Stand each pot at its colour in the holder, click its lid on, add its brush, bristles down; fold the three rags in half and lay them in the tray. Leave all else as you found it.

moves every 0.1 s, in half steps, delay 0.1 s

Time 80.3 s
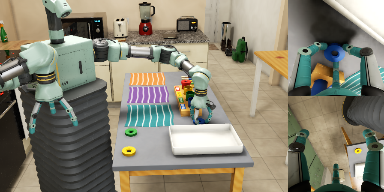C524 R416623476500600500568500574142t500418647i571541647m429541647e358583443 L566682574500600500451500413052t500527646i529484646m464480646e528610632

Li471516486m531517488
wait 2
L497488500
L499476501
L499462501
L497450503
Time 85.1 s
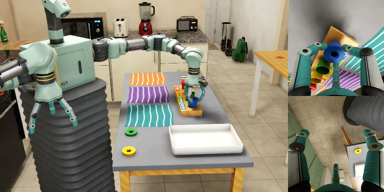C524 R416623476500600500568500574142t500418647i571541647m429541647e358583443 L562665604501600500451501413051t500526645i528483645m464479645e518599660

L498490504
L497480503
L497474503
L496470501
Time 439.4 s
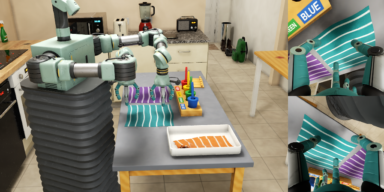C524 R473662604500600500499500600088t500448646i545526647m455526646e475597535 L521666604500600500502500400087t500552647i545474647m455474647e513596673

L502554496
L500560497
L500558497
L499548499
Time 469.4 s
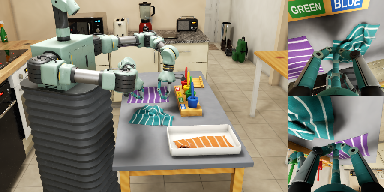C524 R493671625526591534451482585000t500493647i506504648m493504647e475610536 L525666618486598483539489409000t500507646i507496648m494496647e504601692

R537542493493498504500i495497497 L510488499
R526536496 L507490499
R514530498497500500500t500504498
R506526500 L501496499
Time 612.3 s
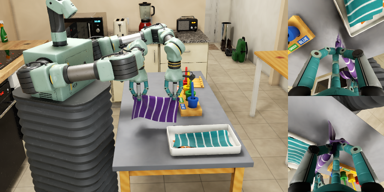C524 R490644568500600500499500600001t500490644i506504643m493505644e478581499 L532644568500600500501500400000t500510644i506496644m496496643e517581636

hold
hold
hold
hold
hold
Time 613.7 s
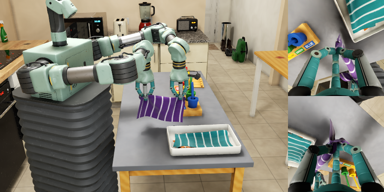C524 R502644568503599512500488599001t500490644i506504643m493505644e478585495 L543644568507600503501503400000t500510644i506496644m496496643e517580633

R605500502533502492500 L603498501505502476500
R606500501533502492500 L605498502507502475500
R607500502533502492500 L603496501507502475500
R607500502534504490500 L603498504508500476500
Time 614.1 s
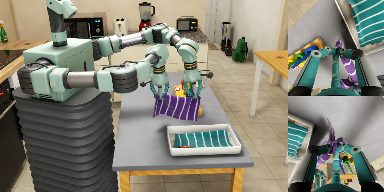C524 R521644569507595530500470595001t500490644i506503643m493505644e478593493 L562644568520598506500506400000t500510644i506496644m496497643e518580628

R605500502533504489500 L602498502507500478500
R596506502532502490500 L593502502505500479500
R576518501524502491500 L575516499505500482500
R551534500517502495500 L550530495504502486500
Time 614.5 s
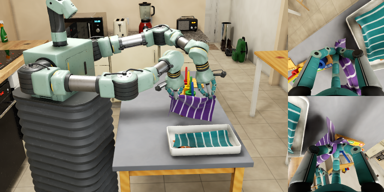C524 R538645570511588546499453588001t500490644i506503643m493505644e479600496 L579645569531595510501510400000t500510644i506496644m496497643e519581621

R526548496 L526544493
R508556490 L509552486
R498560483 L500556479497500497500
R496558471 L497556470496498498500
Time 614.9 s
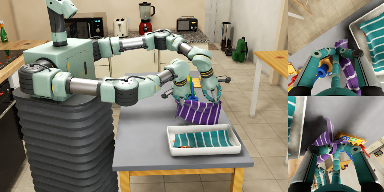C524 R542653569513586550499450587001t500490644i506503643m493505644e478606497 L582654567534594510501510401000t500510644i506496644m496497643e520587617

R495554464 L498552462493500498500
R495548456499500499500 L498546453490500498500
R496540445 L498536445487500498500
R495530437496500498500 L497526438486500499500
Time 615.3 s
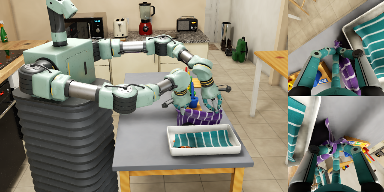C524 R542662563513586549499450587001t500490644i506503643m493505644e477612492 L583662560534594506501506400000t500510644i506496644m496497643e521593613

R495524432494500500500 L496520430486500499500
R495520432494500500500 L496518430486500499500
R495518432494500503500 L496516430486500499500
R495518435493500504500 L496516433487500498500
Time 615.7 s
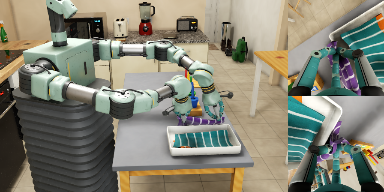C524 R542666552513587547499453588001t500490644i506503643m493505644e475613485 L583666548534594498501498400000t500510644i506496644m496497643e521598605

R495518435491498502500 L498514435489500499500
R496518436491498502500 L498514435490500498500
R495516435490498504500 L498514435492500500500
R495516437 L497514438492500500500
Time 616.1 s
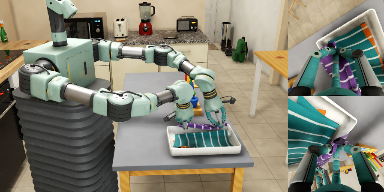C524 R542669541511590543498457590001t500490644i506503643m493505644e473612481 L583669537534594493501492400000t500510644i506496644m496497643e519602596

R496514442493500504500 L497512443493500498500
R495516447491500502500 L497512449493500498500
R495514453491500502500 L495510453
R494514454491500502500 L498510456493498498500
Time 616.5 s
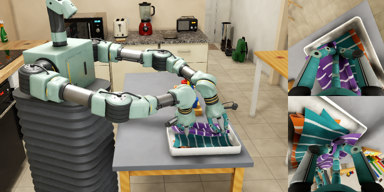C524 R542671532510591539499461592001t500490644i506503643m493505644e472612479 L583672528534593490501489401000t500510644i506496644m496497643e517605587

R495512453493500501500 L496510457
R495512456493498501500 L498510459494500500500
R495512462493498501500 L498508462494500500500
R494510470 L496506469
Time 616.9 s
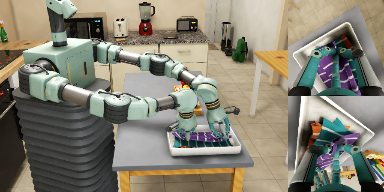C524 R543674524509593536498464593001t500490644i506503643m493505644e472611477 L583674520534593487501486401000t500510644i506495644m496497643e513607578

R495506480
hold
hold
hold
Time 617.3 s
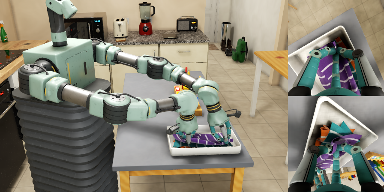C524 R543674522509593535498465594001t500490644i506503643m493505644e471611476 L583675518534593486501485401000t500510644i506495644m496497643e511608573

hold
hold
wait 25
R493498501496502501500t500523485i474485477m527484476 L493494504499500499500t500477485i473517476m526516476
R491498502493502501500t500511493i487493490m514491489 L493492504t500489493i486509489m512508490
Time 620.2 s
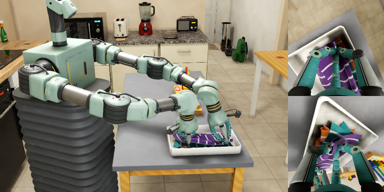C524 R543674522509593535499465594001t500490644i506503643m493505644e472611476 L583675518534593486501485401000t500510644i506495644m496497643e511608574

R491498502490502501500t500497500i504502501m498501500 L494490505t500504500i504499500m495498500
R493498501489500499500t500491502i510506503m491504502 L494490505t500509502i511495503m488494503
R496496496487500501500t500491503i512507504m490505503 L491490502497500500500t500510502i512494503m487493504
R495494491487500501500i509505503m492504502 L490492498494500500500t500506502i508496503m491495503
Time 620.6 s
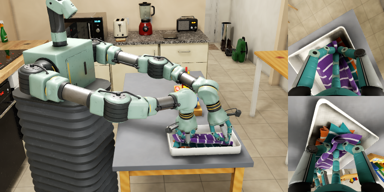C524 R542674522508595529499471596017t500482646i514508645m486508646e472610477 L584674518535593486501484401017t500518646i514492646m486492645e512608575

R494494487486500499500t500498500i503502501m497502501 L492492497494500500500m497498501
R494494484484500501500 L492494494494500500500
R494492481483500499500t500501500m501500500 L493492493494500500500t500499500
R494492478482500501500 L492492488494500500500i499500500
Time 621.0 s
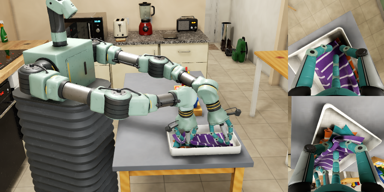C524 R542674519508598520499480598024t500480646i517510646m483510647e473607478 L583673516535592483501481402023t500520647i517490647m483490646e512608576

R494488481483500499500t500503499i495497498m505497498 L492488491494500500500
R494484481486500499500t500508496i489494495m511494495 L491484490494500500500
R494478484489500499500t500499500i500500501m499500500 L489478494
R494472487i504502502 L489472497
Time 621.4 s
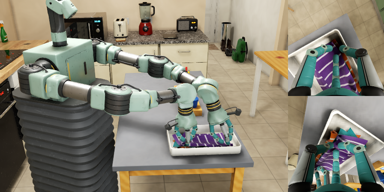C524 R541672515508599512499488599010t500485644i511506644m489506644e473604477 L583672514535592480501478402022t500519647i516490647m483490646e513607576

R492466494 L486466502
R489462499497500500500 L484460506
R487460504 L481458509
R487456506 L480456513
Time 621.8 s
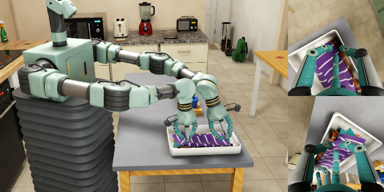C524 R540666515508599510499490600022t500481646i516509646m484509646e473599476 L582666514535592480501478402022t500519647i516490647m483490646e515603580

R484458509 L480456513
R482460510 L480458513
R487472509 L484472509
L488484505
